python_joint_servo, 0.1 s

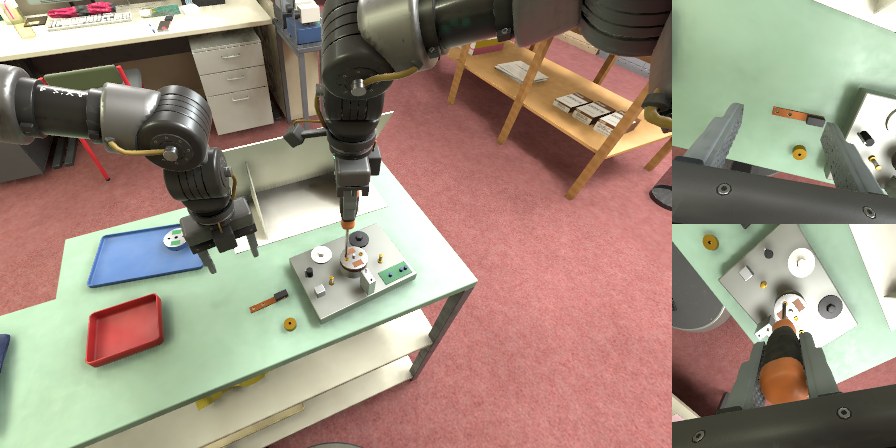R joints 119 -4 -122 87 -57 30 -93, 528 -5 239, 0 0 -100, 100 10 0, 29. L joints 102 29 -114 112 -69 3 20, 482 213 132, 0 0 -100, 49 -87 0, 72. Torso joints 716. Base. Camera 128 3 649, 66 2 -76, 3 -100 0
right.servo_j([2.073, -0.073, -2.124, 1.525, -0.994, 0.527, -1.624])
right.gripper.move(0.029)
left.servo_j([1.778, 0.513, -1.997, 1.948, -1.202, 0.055, 0.347])
left.gripper.move(0.072)
torso.move(0.716)
base.move(0.000, 0.000, 0.000)

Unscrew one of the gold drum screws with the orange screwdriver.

right.servo_j([2.024, -0.053, -2.037, 1.503, -1.105, 0.481, -1.160])
right.gripper.move(0.000)
left.servo_j([1.778, 0.513, -1.997, 1.949, -1.202, 0.054, 0.347])
